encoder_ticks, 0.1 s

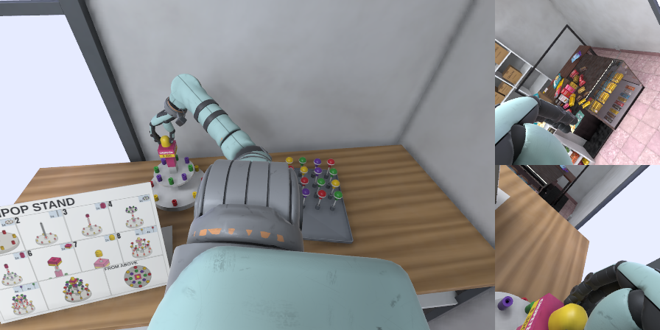R joints -2 52 44 76 90 -96 -8, 317 -680 234, 1 -1 -100, 100 -5 1, 22, tips 12 23 104, 21 56 105, 5 58 105. L joints 105 90 -62 108 131 -108 80, 416 291 606, 0 0 -100, -100 0 0, 81, tips 13 10 103, 18 -89 104, 3 -90 105. Torso joints 431. Base. Head -85 44. Camera 1 -84 718, 6 -72 -69, -100 -9 0
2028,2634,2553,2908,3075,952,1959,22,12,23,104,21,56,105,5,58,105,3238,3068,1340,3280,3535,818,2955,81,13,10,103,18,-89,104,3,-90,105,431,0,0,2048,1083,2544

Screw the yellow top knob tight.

1999,2587,2544,3033,2877,1006,2262,7,15,44,97,19,47,103,5,48,101,3237,3068,1341,3280,3534,819,2954,81,13,10,103,18,-89,104,3,-90,105,431,0,0,2048,1083,2544
